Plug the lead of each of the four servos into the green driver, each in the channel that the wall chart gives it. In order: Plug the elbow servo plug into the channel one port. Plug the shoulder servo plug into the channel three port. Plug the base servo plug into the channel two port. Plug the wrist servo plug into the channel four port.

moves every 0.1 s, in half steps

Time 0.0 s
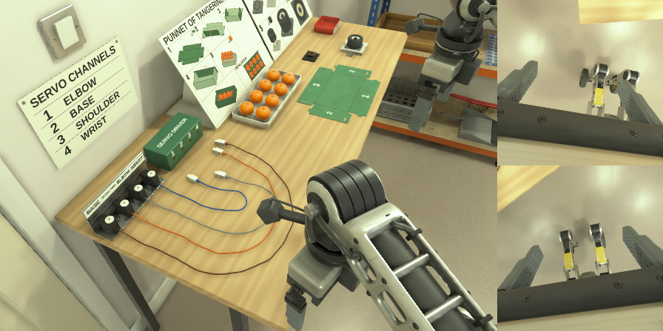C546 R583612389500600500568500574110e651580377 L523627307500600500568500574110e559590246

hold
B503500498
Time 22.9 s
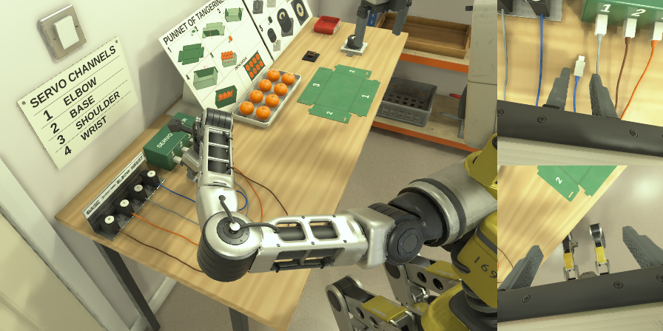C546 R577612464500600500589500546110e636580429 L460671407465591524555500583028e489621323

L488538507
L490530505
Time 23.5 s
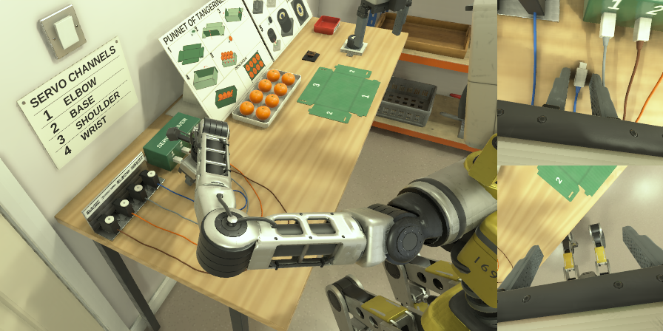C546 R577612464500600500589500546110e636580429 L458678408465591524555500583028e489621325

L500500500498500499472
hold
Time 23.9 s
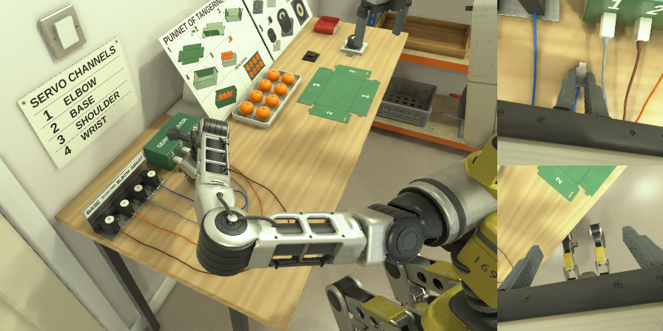C546 R577612464500600500589500546110e636580429 L458678408465591523555500583013e489621325

L500488500
L501466502
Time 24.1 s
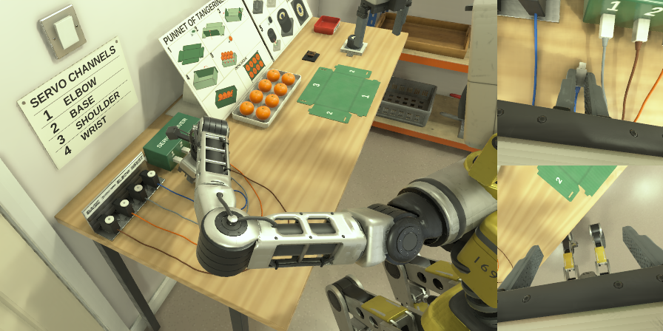C546 R577612464500600500589500546110e636580429 L458676409465591523555500583013e489621325

L504450516500498500500
L511448541500494500500
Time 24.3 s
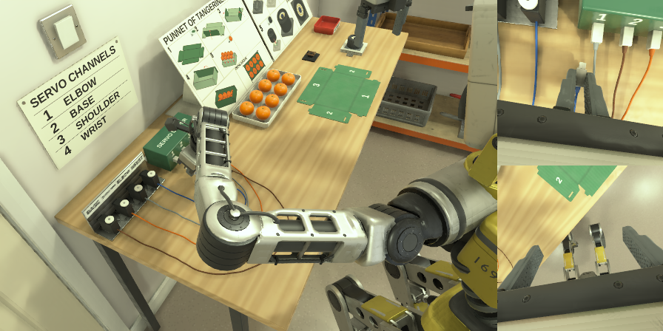C546 R577612464500600500589500546110e636580429 L458670411465591523554500584013e489618326

L518462566500492500500
L523482584500492500500
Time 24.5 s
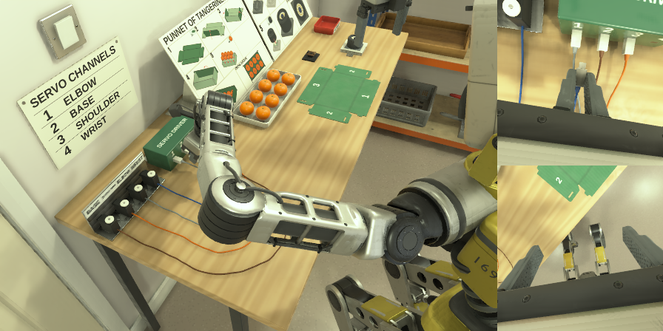C546 R577612464500600500589500546110e636580429 L460667417464591522552500585013e490612333

L525496591500490500500
L526500593500490500500
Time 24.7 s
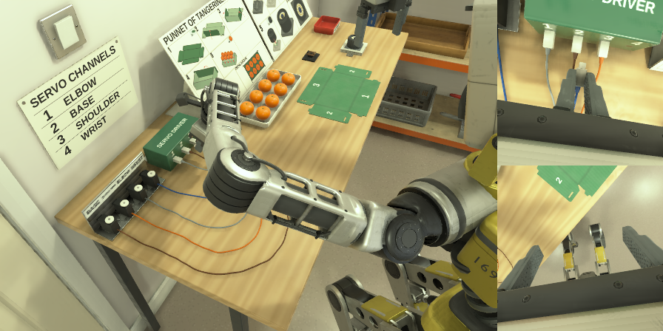C546 R577612464500600500589500546110e636580429 L463666429463591520548500588013e492608344

L522504588502492501500
L514512577502494501500
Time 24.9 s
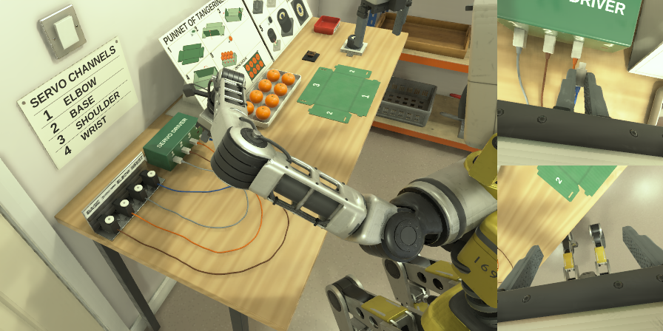C546 R577612464500600500589500546110e636580429 L465667438463591519545500589013e495606355

L506520556500496500500
L497526532
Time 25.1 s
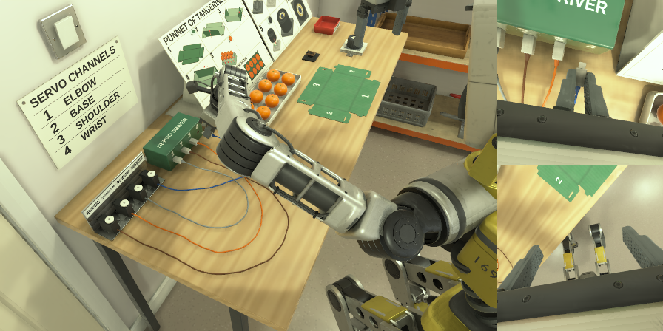C546 R577612464500600500589500546110e636580429 L466669444462591518544501590013e496606363

L494522513
L495510503
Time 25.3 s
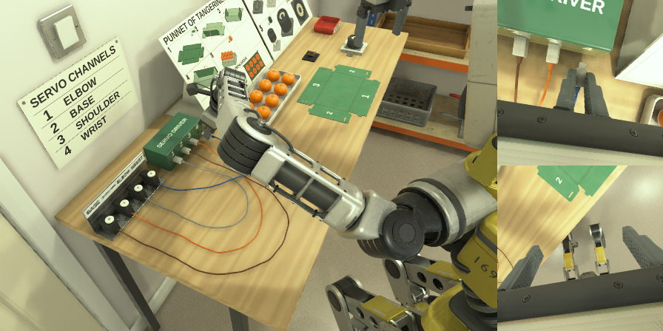C546 R577612464500600500589500546110e636580429 L465672445462591518544500590013e497608365

hold
hold
hold
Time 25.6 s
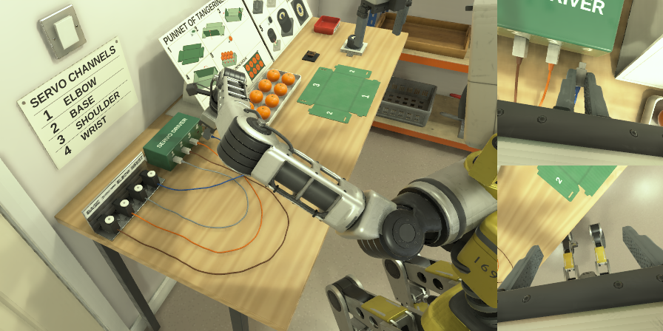C546 R577612464500600500589500546110e636580429 L465672445462591518544500590013e496608365

L490500505501500498500
L481502509
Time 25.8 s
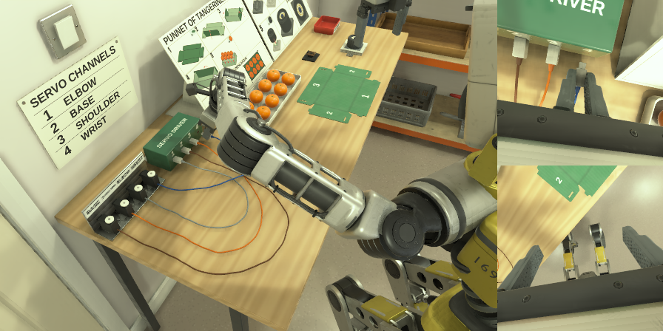C546 R577612464500600500589500546110e636580429 L464671445463591518544500590013e496608365

L481502509501502498500
L488500507
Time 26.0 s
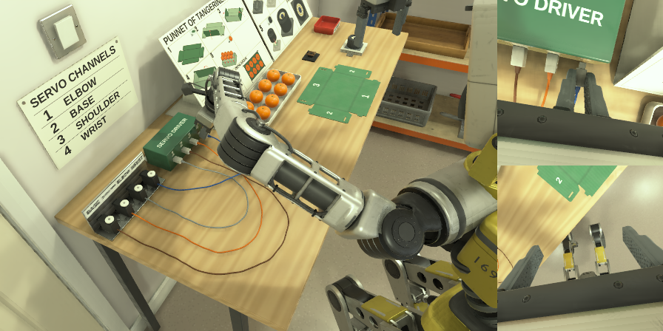C546 R577612464500600500589500546110e636580429 L462672446464591519545499589013e496609366

L489500507
L485502508
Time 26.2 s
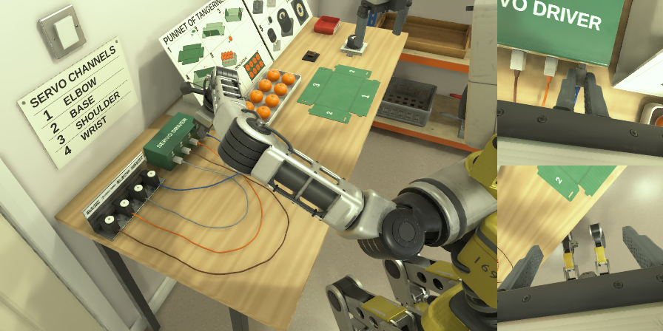C546 R577612464500600500589500546110e636580429 L461672446464591519545499589013e496610367

L481502509
L479502508
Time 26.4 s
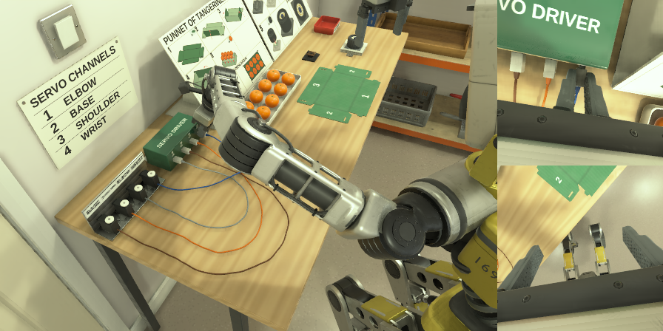C546 R577612464500600500589500546110e636580429 L461672447465592518545499589013e497610368

L481502507
hold
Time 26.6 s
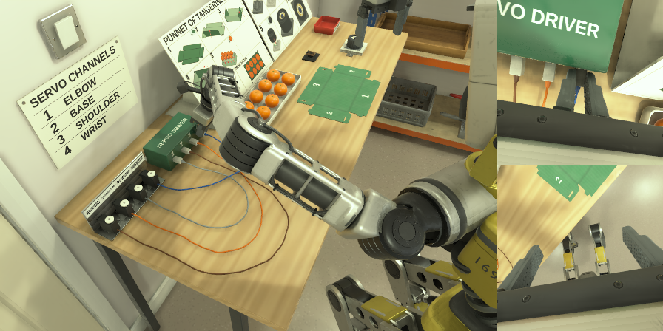C546 R577612464500600500589500546110e636580429 L460672447465592518545499589013e497611368

L493502502
L501502498
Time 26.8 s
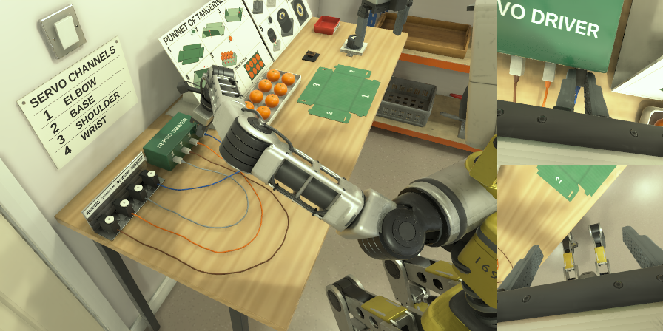C546 R577612464500600500589500546110e636580429 L460672447465592518545499589013e497611368

L502502499
hold
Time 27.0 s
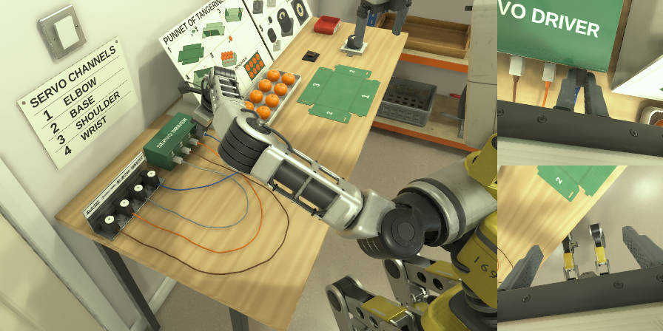C546 R577612464500600500589500546110e636580429 L460672447464591519545499589013e496610367

hold
L501502498498500499519
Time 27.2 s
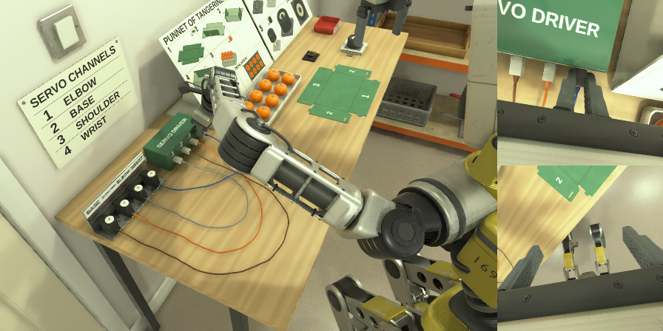C546 R577612464500600500589500546110e636580429 L460672447463591519545499589013e496610367

hold
hold
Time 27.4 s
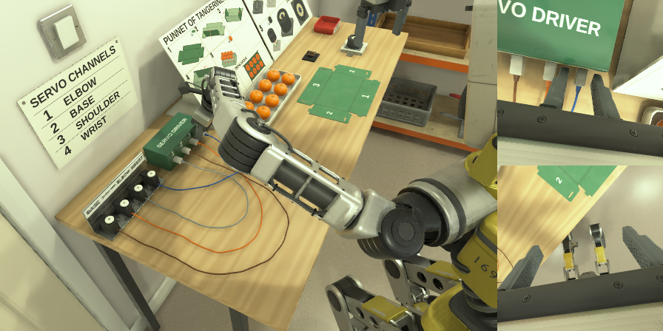C546 R577612464500600500589500546110e636580429 L460672447464591519545500589032e496610367

hold
L504486499
